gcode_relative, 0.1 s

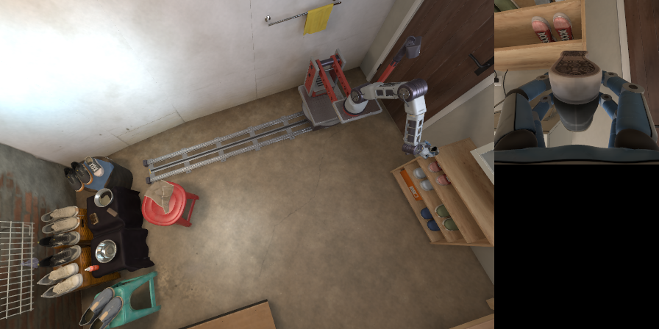R 853 269 801, 8 82 -57, -100 9 0, 48, tips 18 -35 146, 18 29 145, -18 29 145, -18 -33 146. Base. Camera 1102 -990 2340, -32 1 -95, 27 96 -8

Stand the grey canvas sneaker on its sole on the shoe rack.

G91 G1 X0.0 Y0.0 Z0.0 A0.0 B0.0 C0.0 S33.0
M100 (base) 0.3 2.4 0.2
